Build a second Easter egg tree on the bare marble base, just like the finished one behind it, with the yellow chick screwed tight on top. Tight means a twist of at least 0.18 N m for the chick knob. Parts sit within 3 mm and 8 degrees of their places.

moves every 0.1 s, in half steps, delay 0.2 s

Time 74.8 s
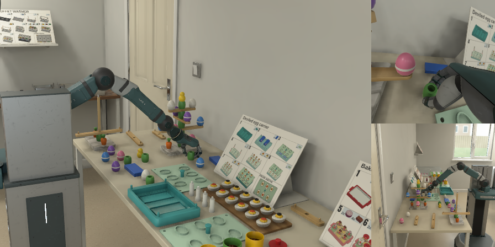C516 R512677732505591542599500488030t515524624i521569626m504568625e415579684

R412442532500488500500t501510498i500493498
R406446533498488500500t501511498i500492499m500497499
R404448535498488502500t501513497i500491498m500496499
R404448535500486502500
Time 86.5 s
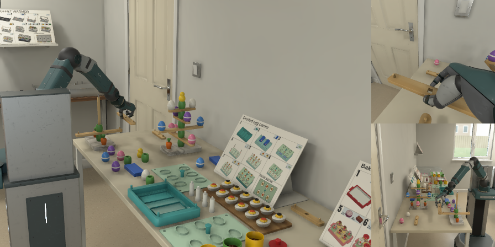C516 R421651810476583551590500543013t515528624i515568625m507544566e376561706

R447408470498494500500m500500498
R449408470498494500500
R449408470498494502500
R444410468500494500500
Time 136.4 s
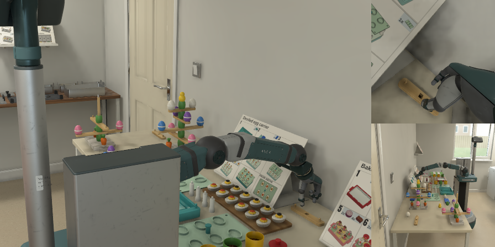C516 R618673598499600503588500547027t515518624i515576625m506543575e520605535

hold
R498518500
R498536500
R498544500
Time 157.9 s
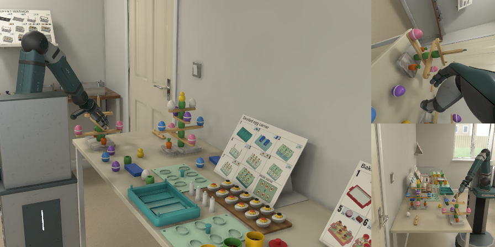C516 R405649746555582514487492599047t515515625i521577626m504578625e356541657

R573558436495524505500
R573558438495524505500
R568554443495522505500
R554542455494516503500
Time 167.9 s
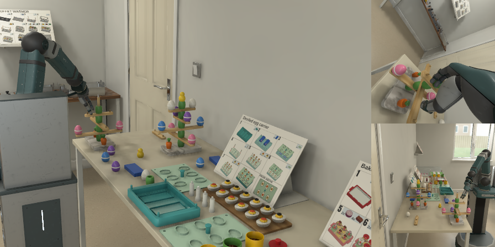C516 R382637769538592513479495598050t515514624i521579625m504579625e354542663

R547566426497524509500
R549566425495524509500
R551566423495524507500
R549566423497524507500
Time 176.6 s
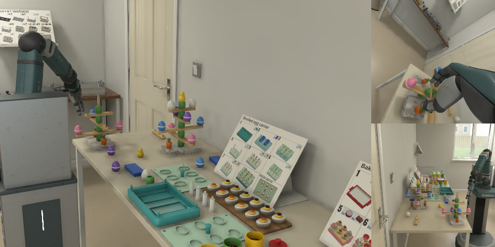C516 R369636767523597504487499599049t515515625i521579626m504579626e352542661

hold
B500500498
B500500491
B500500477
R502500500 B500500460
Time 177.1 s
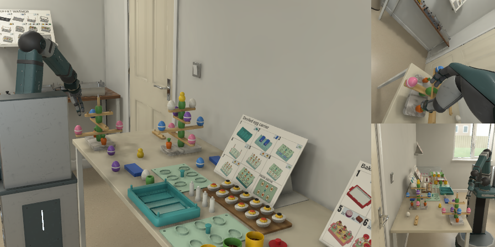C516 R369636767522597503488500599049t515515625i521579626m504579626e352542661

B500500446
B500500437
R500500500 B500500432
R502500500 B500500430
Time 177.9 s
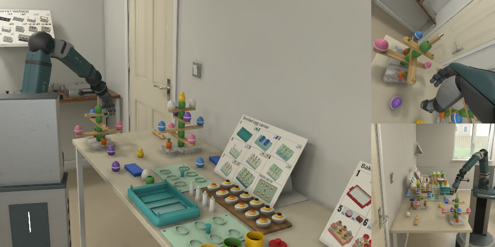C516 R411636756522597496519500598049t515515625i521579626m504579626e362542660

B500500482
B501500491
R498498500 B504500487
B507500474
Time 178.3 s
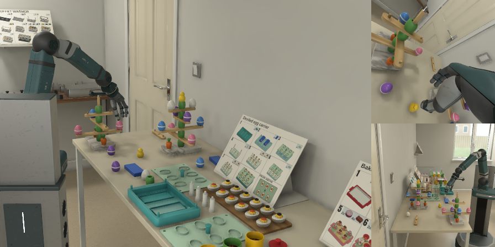C516 R425636749522597494529500596049t515515625i521579626m504579626e365542659

R502502502 B511500460
B514499448
R502500500 B516499438
B518499432
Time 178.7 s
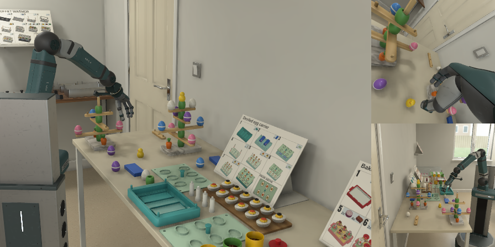C516 R433636746521597492536500593049t515515625i521579626m504579626e367542661

B519499427
B520499423
B520498423
B520499427
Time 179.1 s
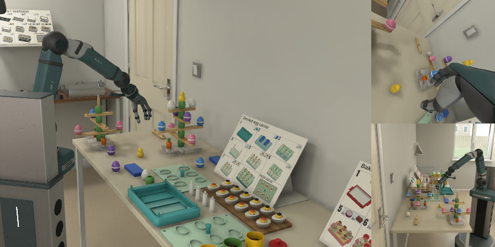C516 R455636736519597488554500584049t515515625i521579626m504579626e374542666

B518499433
B516499440
B514499449
B511499462
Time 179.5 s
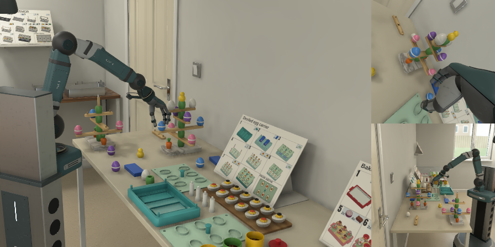C516 R477636721516597484571500571049t515515625i521579626m504579626e382542669

R500500500 B507500475
B503500489
R498500500
hold
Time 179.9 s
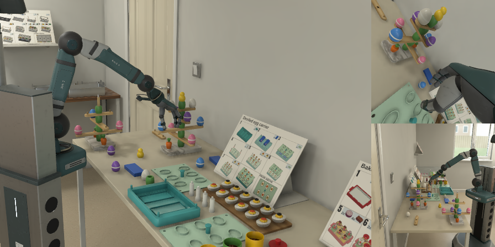C516 R487636710514597482579500561049t515515625i521579626m504579626e387542671

hold
hold
R511512502502504502500
R525524506504506501500
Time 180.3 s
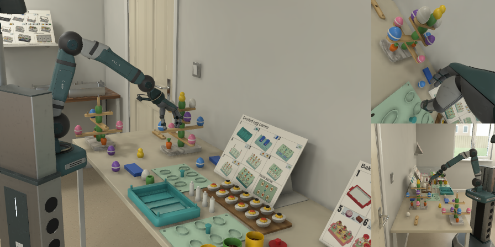C516 R487636710514597482579500561049t515515625i521579626m504579626e387542671

R546542509507512503500
R560558511509516505500
R569568513511518506500
R573570515513520506500
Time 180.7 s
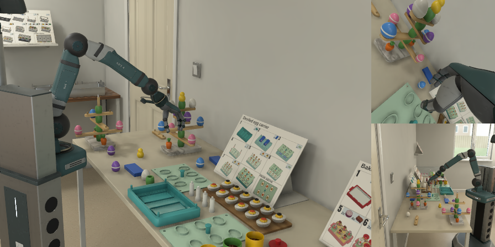C516 R492641711512598484582499557049t515515625i521579626m504579626e394544673

R573570515513520504500
R573570515513520504500
R571568515513518504500
R565564514511518504500
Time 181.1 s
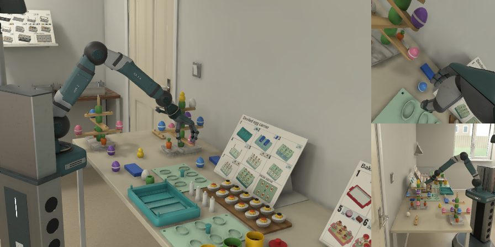C516 R507656714505600491589500545049t515515625i521579626m504579626e412553679

R550548510509514503500
R533532507506508501500
R517516503504504499500
hold
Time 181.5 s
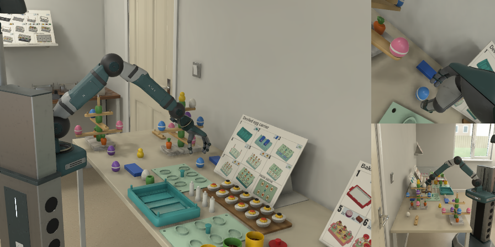C516 R520669717500600499594501533049t515515625i521579626m504579626e426565683

hold
hold
hold
R500516498500500500500
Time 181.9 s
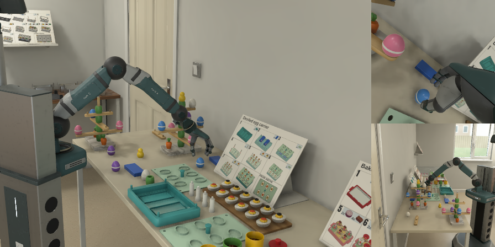C516 R523671718500600500595500531049t515515625i521579626m504579626e429567683

R500532498
R502540498
R502538500t501507500i500495500m500495500
R502534500
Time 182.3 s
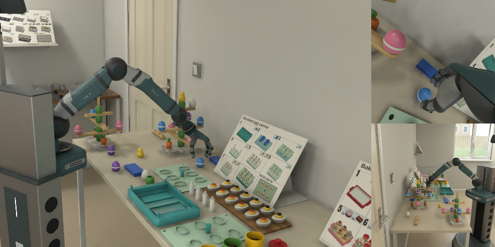C516 R523675718500600500595500531049t515515625i521579626m504579626e430568684

R500528500t500507500i500494500m500494500
R500516498t500505500i500494500m500494500
Rt500504500i500494500m500494500
Rt500499500i500499500m500494500
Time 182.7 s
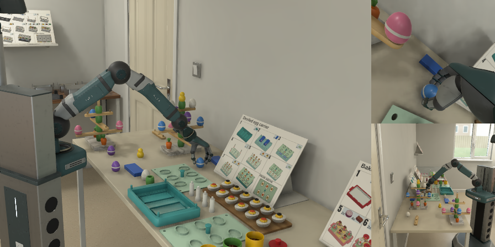C516 R523682718500600500595500531038t515521625i521574626m504574626e433572684

Rt500504499i500497499m500499499
Rt501510498i500494499m500499499
Rt501516496i500491498m501498498
R500496500m501497499
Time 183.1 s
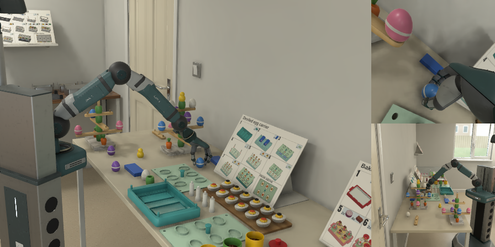C516 R523683717500600500595500531034t515521625i521571626m504570626e433572684

R500480500t501514497i499490498m500495499
R496462503
R474448512500496500500
R449444522500494500500
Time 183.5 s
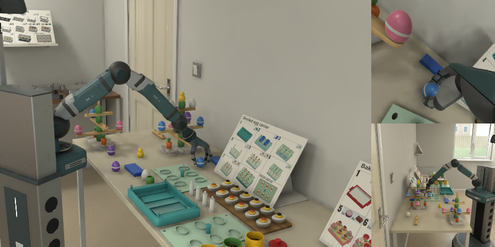C516 R523681717500600500595500531032t515524624i522571626m504571625e432571684

R424448532500490500500
R407458539500488500500
R400468544500484502500
R396472545498484502500
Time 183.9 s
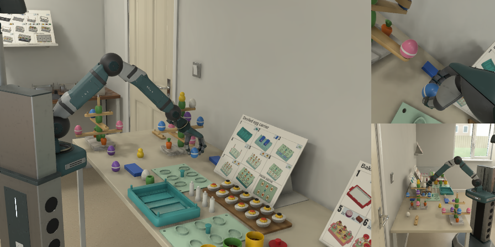C516 R513670721501600500594499535032t515523624i521571626m504570625e423562684

R396472545500484502500
R394474547500482502500
R394476547500480502500
R394476547500480502500
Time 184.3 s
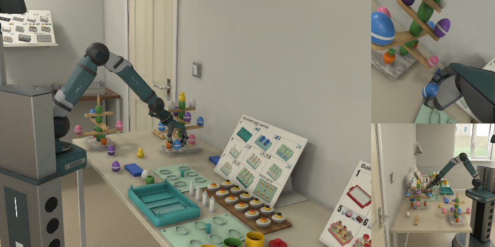C516 R491663730501600500589499546032t515523624i521571626m504570625e409552684

R392478547500480502500
R392478547500478502500
R392478547500476502500
R392480547500476502500
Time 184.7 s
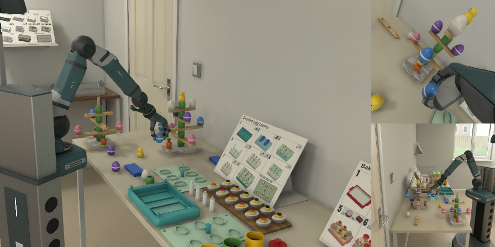C516 R469658739501600500581499558032t515523624i521571626m504570625e395546682

R390480548500474502500
R388478550500472502500
R388478550500472502500
R390478548500472502500
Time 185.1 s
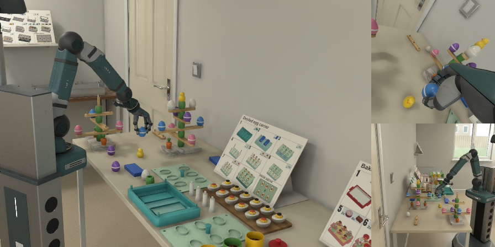C516 R447654748501600500570499572032t515523624i521571626m504570625e383542678

R388478548500472502500
R388478548500470502500
R390482548500470502500
R394486545500472502500
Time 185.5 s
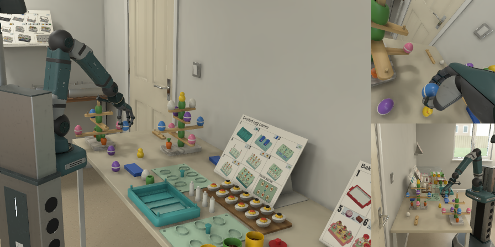C516 R425649757501600500554499584032t515523624i521571626m504570625e375540674

R415490536500478502500
R437496526500484502500
R464500516
hold
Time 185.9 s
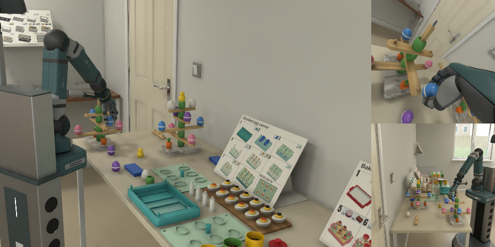C516 R405646765501600500536500593032t515523624i521571626m504570625e372540671

hold
hold
hold
hold
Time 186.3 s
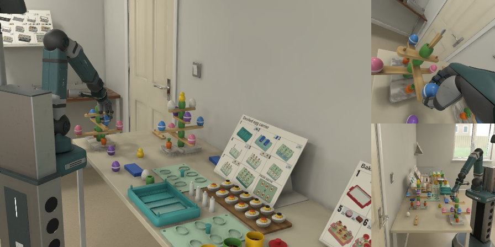C516 R401646767500600500533500594032t515523624i521571626m504570625e372540672

R502500500
R504502499
R502510500
R500516500
R500518500
R500516500
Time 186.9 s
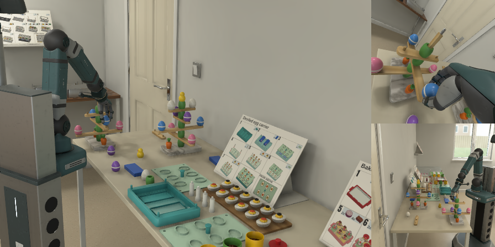C516 R401647767500600500533500594032t515523624i521571626m504570625e372540673

R500510500
R500504500
hold
hold
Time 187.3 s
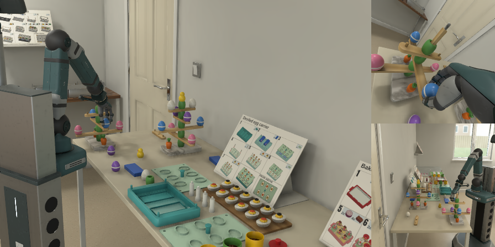C516 R401650767500600500533500594032t515523624i521571626m504570625e373540675

Rt500507499i500495499m500498499
R502498500t500499500i500499500m500499500
Rt500498500i500502500m500502500
R500498500t500496500i500505500m500505500
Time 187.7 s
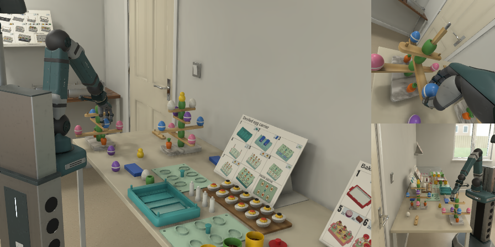C516 R401650767500600500533500594033t515523624i521571626m503570625e373540675

Rt500493500i500509500m500509500
R500496500i500506500
R500484500t500496500m501504500
R500472500
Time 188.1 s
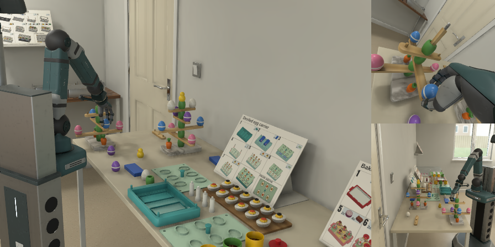C516 R401650767500600500533500594045t515517624i521578626m503577626e373540675

R500466498
R500466500
R500478500i500499500
hold
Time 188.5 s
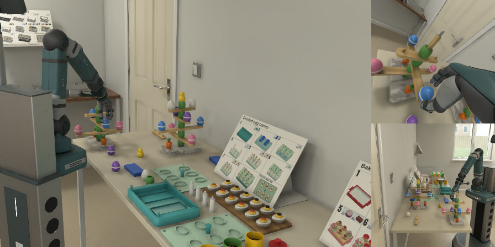C516 R401644767500600500533499594049t515515624i521579626m504579626e372540671

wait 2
Ri500502500m500499499
Rt500494501i499508501m500489495
Rt500484501i496518501m500474480
Rt500478499i495520499m501468462
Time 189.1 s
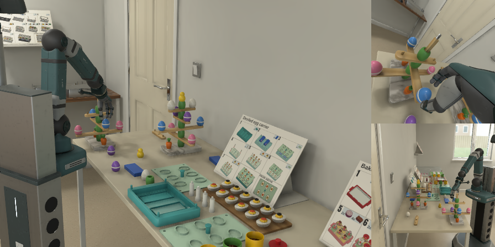C516 R401642767500600500533500594049t515514624i521579626m504579625e371540670

Rt501480497i496517496m502478458
hold
Rm501499489
Rt500498500m500500496
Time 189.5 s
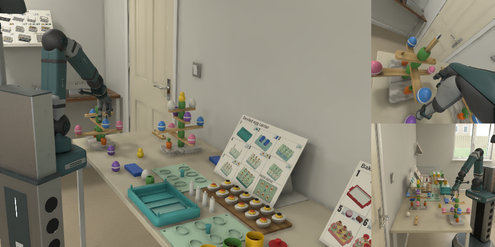C516 R401642767500600500533500594064t515493624i516601625m505545588e371540670

hold
hold
R517490503500506502500t500517501i499490500
R536482510500512502500t500512501i499489500
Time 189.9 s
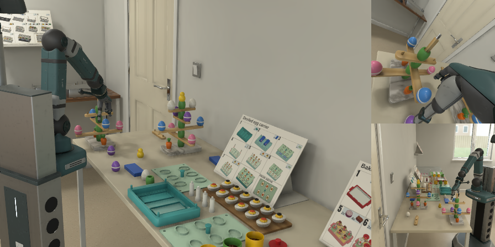C516 R401642767500600500533500594070t515487623i516601625m506544575e371540670

R559486529503518504500t500513501i500490500
R577498549505524505500t500512500i500490500
R581516564507526509500t500513500i500488500
R578530573509526509500t500511500i500489500
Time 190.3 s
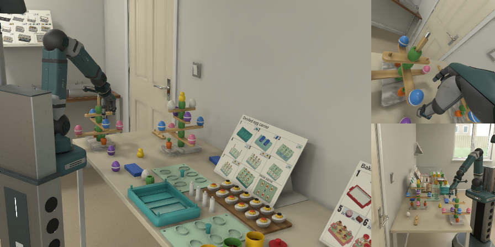C516 R408640770498600501540499591051t515501624i515591625m506544575e373540672

R575538575511524508500t500501500i500500499
R573542578511524508500t500505500i500496500m500500498
R573544576514524510500t500502500i500497500m500500499
R573544576514524510500t500503500
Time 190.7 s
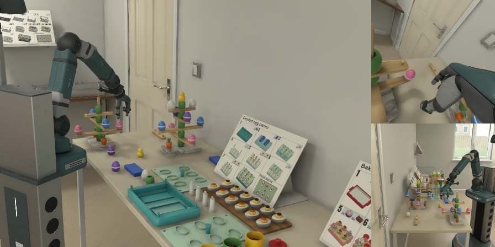C516 R424645785492599508557498582033t515513625i515579625m506544575e382545690

R573544576514524510500t500502500i500497500
R571544578514522510500t501508499i501492499m500500499
R571544576514522510500t500503500i500497500m500500501
R571544576514524510500t500499500i500502500
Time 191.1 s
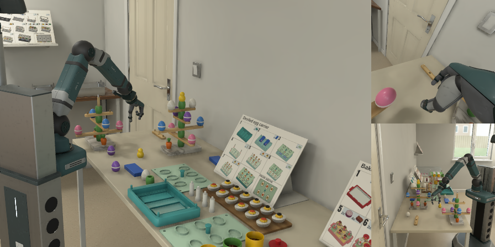C516 R438654802486597518571497571029t515516625i515576625m506544574e392555706

R572544574516524512500
R570546574516522510500
R568548572514522510500
R563548567514520510500
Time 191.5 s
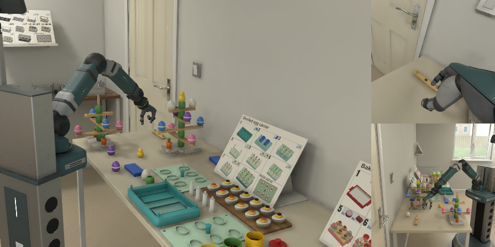C516 R453663819482594529582498558026t515518624i515575625m506544574e402570720

R551540551513516508500
R536528533509512505500
R519514515506506501500
hold
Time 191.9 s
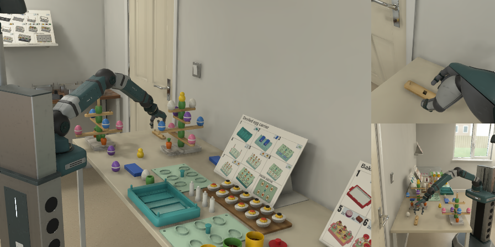C516 R465673833479590539589500546027t515517624i515576625m506544575e410588729

hold
R500498500
R500500502500500500500
hold
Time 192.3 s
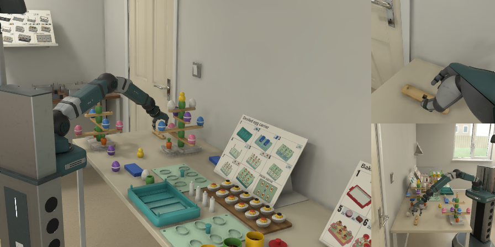C516 R468674835480588542590500544027t515517624i515576625m506544575e411592730

R500508502
R499522504
R499536508
R497540509
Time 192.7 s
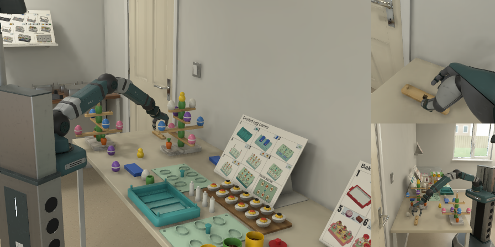C516 R468675836480588542590500544027t515517624i515576625m506544575e411593731

R497536509t500505500i500495500
R499532506500498500500
R501522504t500505500
R500510500t500505500i500495500
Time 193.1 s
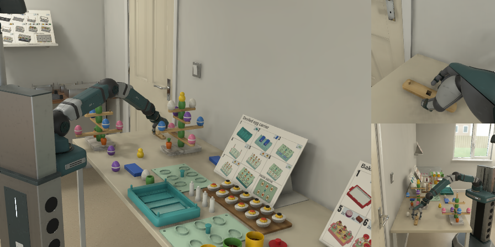C516 R467683838479588542590500544024t515519624i516574625m506544575e412599733

hold
Rt500504500i500495500
Rt500505500i500495500
Ri499498500
